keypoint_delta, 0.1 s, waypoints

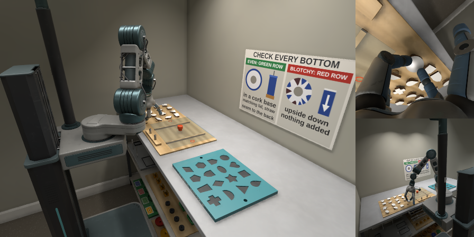R -208 491 1179, -15 95 28, -45 -31 84, 22, tips 0 -20 157, 102 0 153, 0 20 157, -102 0 153. Base. Camera 558, -1 40 92, 100 1 0

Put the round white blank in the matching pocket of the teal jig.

R499498500495495512509505488t500507496i495500503m500486493r505500503 B500500500
